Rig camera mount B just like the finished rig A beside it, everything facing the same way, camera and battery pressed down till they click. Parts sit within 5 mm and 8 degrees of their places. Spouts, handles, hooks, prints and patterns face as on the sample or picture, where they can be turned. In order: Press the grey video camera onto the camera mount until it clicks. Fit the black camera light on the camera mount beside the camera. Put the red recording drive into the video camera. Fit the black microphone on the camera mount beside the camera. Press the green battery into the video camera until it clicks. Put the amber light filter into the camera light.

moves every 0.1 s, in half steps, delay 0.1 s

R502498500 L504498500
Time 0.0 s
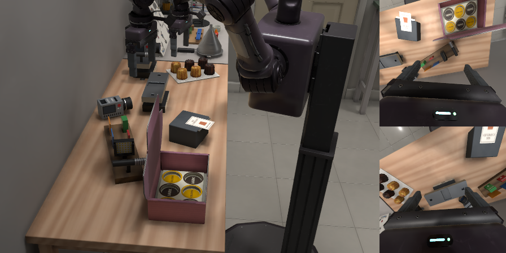C531 R493657650500600500463500407110e561576681 L467631549500600500463500407110e524565498

hold
R502500498498500500500 L502498500
R502504496494498500500
R502506494490496501500e497518516
R499506492486496501500
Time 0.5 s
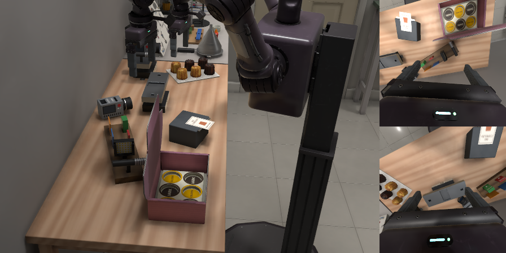C531 R492658649500600497464497407110e561577682 L467631548500600500463500407110e524565498

R497506490482494501500e496534528
R497506490478494502500e499542534
R495508492474494502500e503546538
R494506494472494504500e507550540
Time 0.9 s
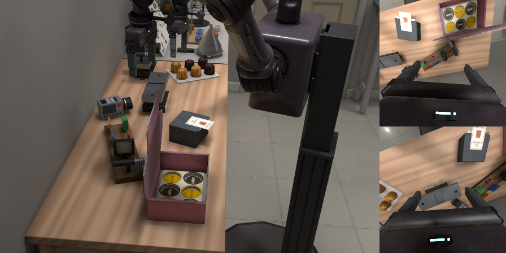C531 R491659647500598482468483407110e561584688 L467631548500600500463500407110e524565498

R494506500470496506500e511558543
R495506508469498508500e520564545
R495508518467500511500e527568544
R494508531467502511500e533570542
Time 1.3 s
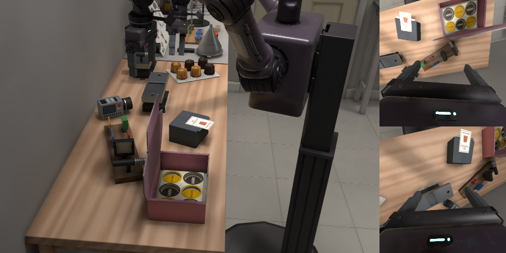C531 R489661648496592460472460412110e564596698 L467631549500600500463500407110e524565498

R495508544467506513500e539572537
R500512558469510516500e551574534
R508514574473514518500e562568529
R517518591477516518500e570562525
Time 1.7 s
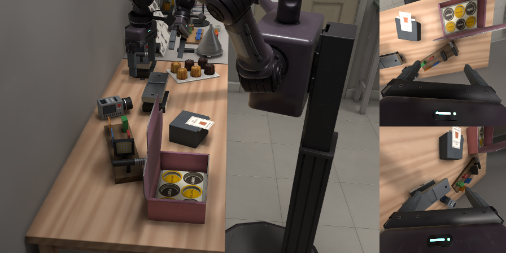C531 R488663659483578440474438426110e574612706 L467631549500600500463500407110e524565498

R526522604481520517500e575554516
R537524617487524519500e585548507
R552526628493524519500e586536501
R571526637501526516500e590524497
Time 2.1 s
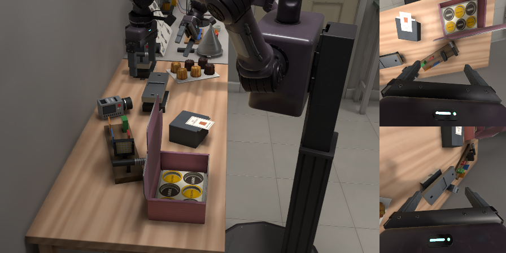C531 R495669684463566435473425439110e592624710 L467631549500600500463500407110e524565498

R585520640507528513500e591508487
R599514641515528511500e591492481
R611506636521526508500e586480475
R618500621524522502500e576468472
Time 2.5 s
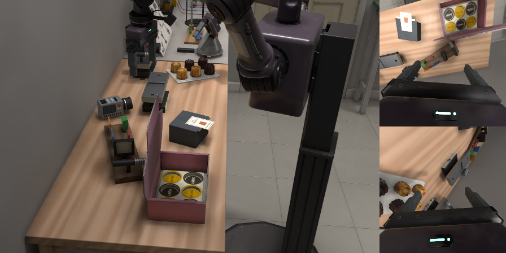C531 R511673712446565447469426441110e614626708 L467631549500600500463500407110e524565498

R620498599528516494500e564454471
R616504571525510486500e548448472
R608508550523506480500e534446473
R599506534520504476500e520444476
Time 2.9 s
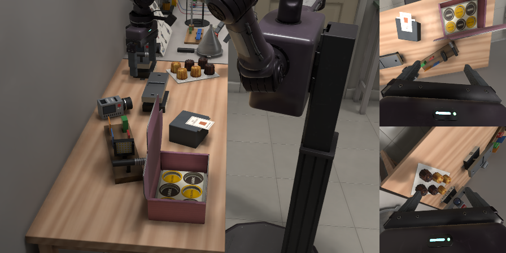C531 R540674737444577469457441432110e629616701 L467631549500600500463500407110e524565498

R594502527520500474500e512442477
R586496521518498473500e504438478
R577490516518496473500e494438480
R567484513516494475500e488442481
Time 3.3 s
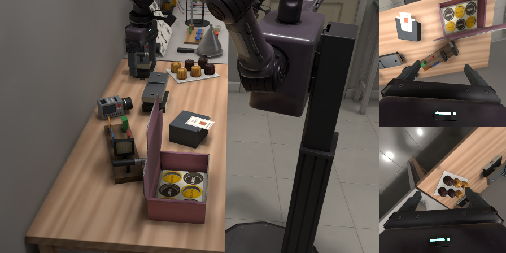C531 R560674743460590481448461424110e633603695 L467631549500600500463500407110e524565498

R557480512516492475500e483444481
R547478510514490477500e477446484
R539478509512490477500e473450486
R533478506512490479500e473456488
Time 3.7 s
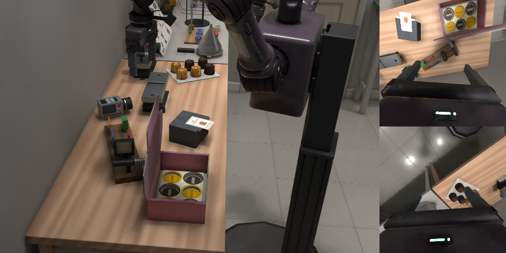C531 R572670747478597490448480417110e630590691 L467631549500600500463500407110e524565498

R526480502511492481500e473462488
R520482500509492483500e471468490
R514484501507492485500e471474494
R510484501505492488500e476478496
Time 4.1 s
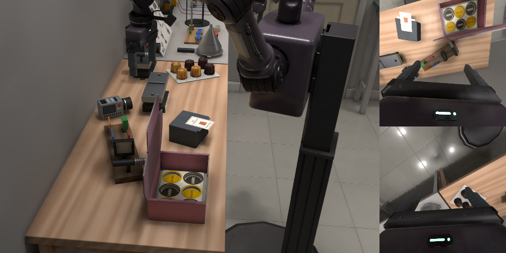C531 R577666748493600497452494413110e625582688 L467631549500600500463500407110e524565498

R508488499503494490500e480482496 L502500498
R506490498504496494500
R504494498502498496500
R504496498502498498500
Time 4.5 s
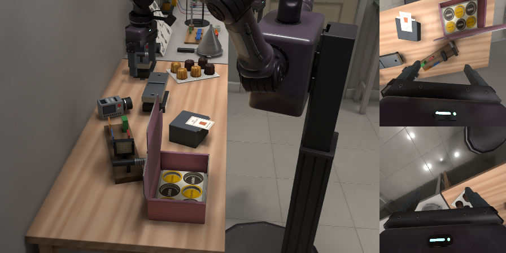C531 R578664748499600500455499411110e621578686 L467631549500600500463500407110e524565498

hold
R502498498500500500500
hold
hold
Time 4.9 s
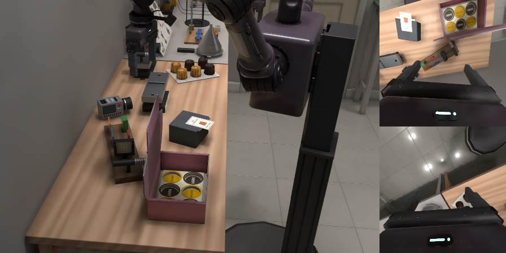C531 R578664749500600500456500410110e620577686 L467631549500600500463500407110e524565498

hold
R502498496
R502496494
R504496494
hold
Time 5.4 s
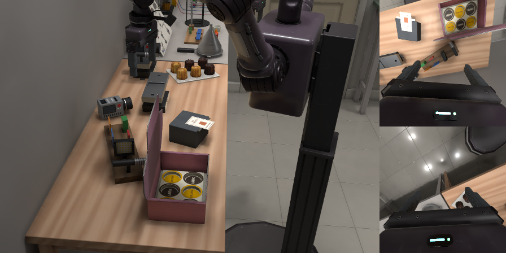C531 R578664748500600500456500410110e620577686 L467631549500600500463500407110e524565498

hold
hold
B500501502
R500498496 B500505509
B500510520
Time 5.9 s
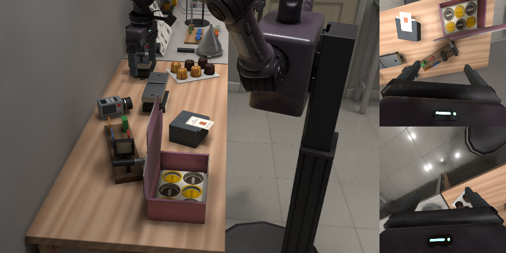C531 R578664748500600500456500410110e620577686 L467631549500600500464500407110e524565498

B500516531
B500521540
B500525549
R502496496 B500529556
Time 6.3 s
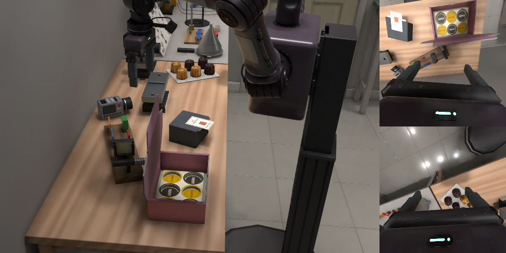C531 R557664738500600500466500406110e609577682 L468631529500600500474500404110e529565486

B500533563
B499536569
B498537573
B498539576
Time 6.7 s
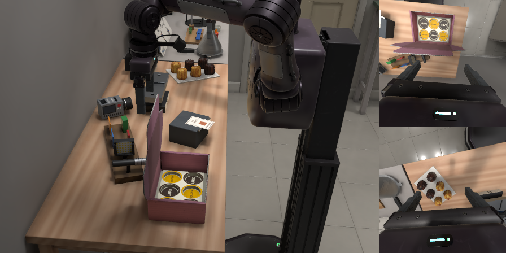C531 R521664715500600500485500401110e583577670 L475631491500600500493500400110e543565463

B499540578
B499540579
B499539577
B498538574
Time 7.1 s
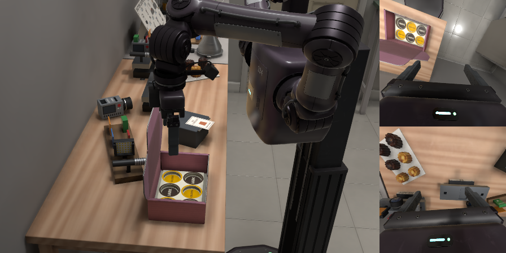C531 R485663677500600500509500400110e556577649 L494631449500600500518500402110e566565438

B499536571
B499534565
B499530559
B500526551
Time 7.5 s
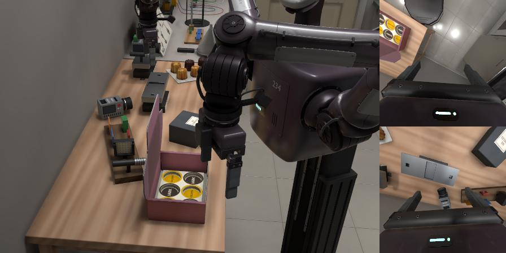C531 R463663642500600500528500404110e536577625 L516631420500600500536500407110e592565421

B500522543
B500517533
B500512524
B500507514
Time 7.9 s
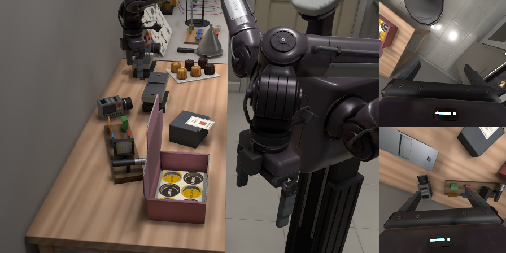C531 R452663613500600500541500409110e527577608 L536631401500600500549500413110e610565413

hold
hold
hold
hold
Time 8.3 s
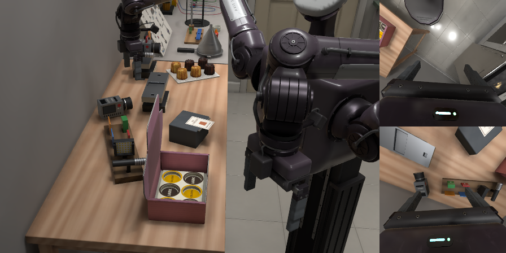C531 R451663610500600500543500410110e526577605 L538631400500600500550500414110e613565412

hold
hold
hold
hold
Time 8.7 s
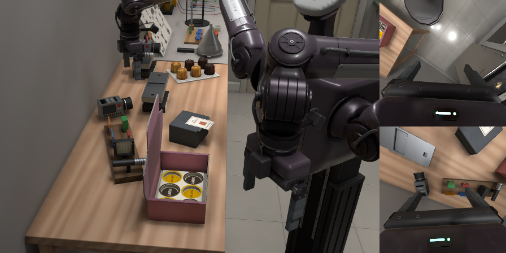C531 R451663610500600500543500410110e526577605 L538631400500600500550500414110e613565412

hold
R496506506500500500474
R487516513
R474532524
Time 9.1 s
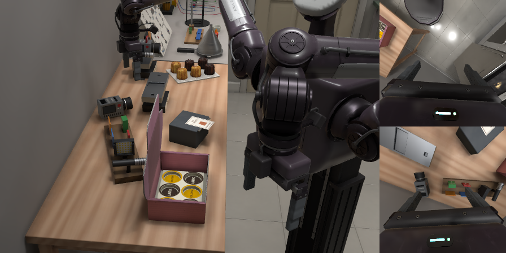C531 R450664611500600500543500410110e525577605 L538631400500600500550500414110e613565412

R461546537
R451558546
R446562550500498502500
R444564552
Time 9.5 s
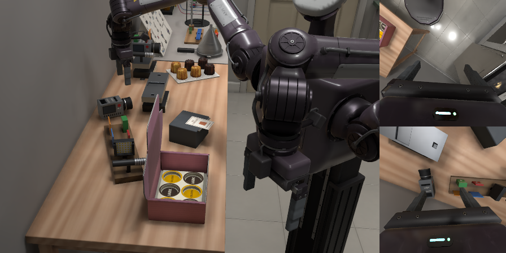C531 R440676620501600500543499410084e514584604 L538631400500600500550500414110e613565412

R446564550
R455566542
R468562533
R483544519500498502500
